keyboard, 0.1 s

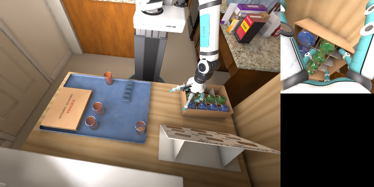R 318 653 433, 0 100 1, 49 -1 87, 158, tips 0 -118 127, 111 -36 129, 28 38 150, -69 95 129, -43 -14 149. Base. Camera 1552, 1 83 56, 100 -2 0

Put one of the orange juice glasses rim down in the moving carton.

> a4 r13 s1 e1 middle -1 -2 -1 little 1 0 -1
